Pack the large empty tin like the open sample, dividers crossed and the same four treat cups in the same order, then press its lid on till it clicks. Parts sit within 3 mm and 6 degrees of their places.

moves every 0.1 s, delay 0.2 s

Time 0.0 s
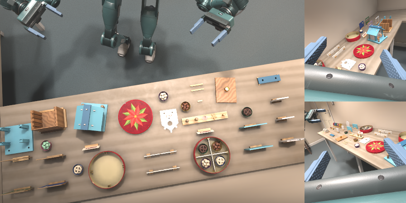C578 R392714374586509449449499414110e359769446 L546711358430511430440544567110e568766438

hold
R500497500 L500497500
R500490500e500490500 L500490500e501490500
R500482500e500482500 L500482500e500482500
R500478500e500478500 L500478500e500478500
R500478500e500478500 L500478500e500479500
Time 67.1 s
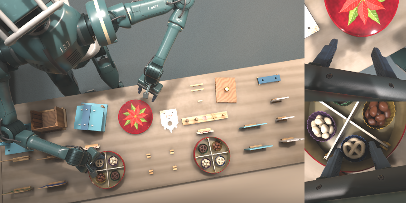C578 R428791229523596482440500420054e346742267 L489778313482594471415500553070e526699393

R500484500
R500476500499499500500
R501474501500495500500
R505475505500487500516
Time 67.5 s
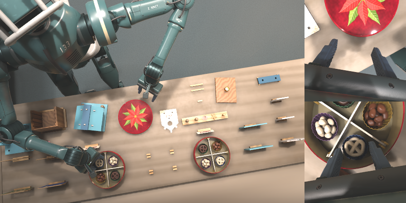C578 R428785229524595482440500420054e345739266 L489778313482594471415500553070e526699393

R512478512500477499500
R517483520500471499500
R521489525500469499500
R522495527501468499500
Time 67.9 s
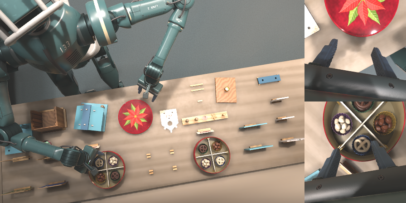C578 R432775234529595490467500405070e347735264 L489778313482594471415500553070e526699393

R522499527501468499500
R522501527500468499500e521500503
R522502527500468499500
R522503527500469499500
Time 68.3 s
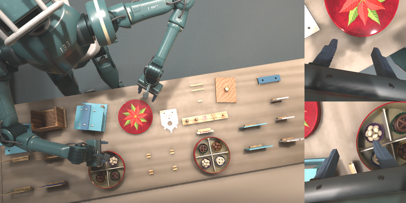C578 R443774246531595506516501401070e355734264 L489778313482594471415500553070e526699393

R521504526500468498500
R520505526501468498500
R520506526500468499500
R518505524500471499500
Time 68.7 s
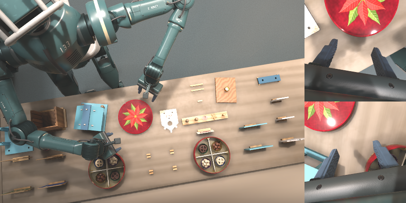C578 R452776257526594521560501420070e367732266 L489778313482594471415500553070e526699393

R515504520500477499500
R509503512500485499500
R504501505500493499500
hold
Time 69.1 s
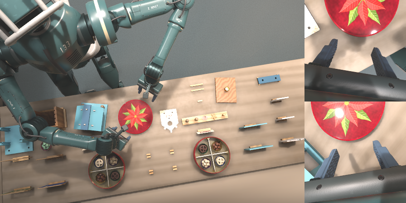C578 R459778266518594529584500446070e377730269 L489778313482594471415500553070e526699393

R500500500500500500500
hold
R500506500 L499506498
R501517499 L498517495
R502525498 L497525494
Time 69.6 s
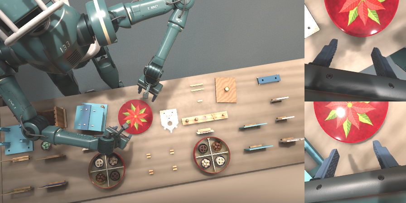C578 R459778266518594529585500448070e378730270 L489778313482594471415500553070e526699393

R502526499 L498527495
R502524500 L498525496
R502521501 L498521497
R502514503 L499515497
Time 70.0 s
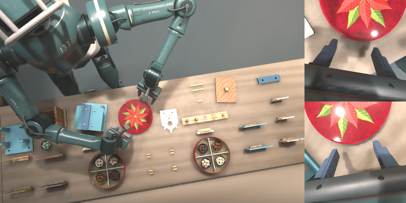C578 R460789265518594529585500447070e379733273 L488789311482594471415500553070e528705386

R502506505 L497507495
R503501506 L496501494
R504500506 L495500492
R504500507 L496500493499500501500
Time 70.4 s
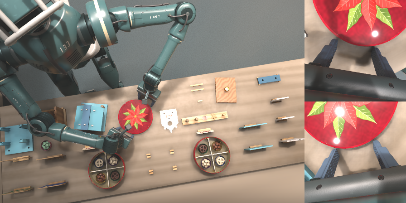C578 R461794267518594529585500447070e381735274 L487794309483594471415500553070e528708383

R505500508
hold
hold
R503491508502501499500 L497491492498501502500
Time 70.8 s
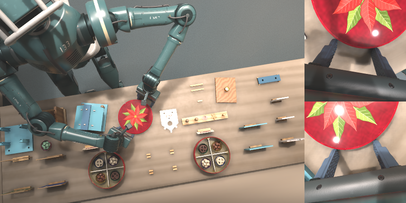C578 R461794267517595527585500447070e381735274 L487794309483595472415500553070e528708383

R502483507502503499500e495501497 L497482490498503502500
R499477504502505498500 L498476486498505501500
R496475501502506498500 L497474481498506501500
R495476495502507499500 L496476475498507501500
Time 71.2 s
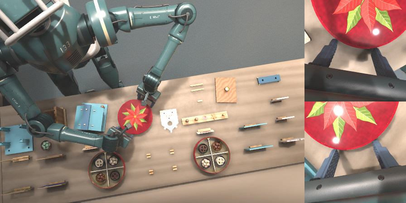C578 R460788266518595526583500444070e378734272 L487789307482595474417500556070e528707383

R494480491502507499500 L495479471497508502500e503501480
R492484489502507498500 L493482468497508502500e503503476
R491486487502508498500 L492485466497507501500
R491489485503507498500 L491489465498507501500
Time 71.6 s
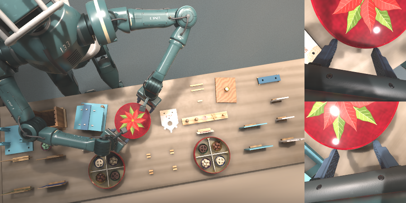C578 R455780260521595524576500435070e372732268 L487780297479595476425500566070e529708376

R491491484503507498500 L491490463498507502500
R491494484502507499500 L490492463497507502500
R492495484502507499500 L490493463497507501500
R492496484502507498500 L490494463498507501500
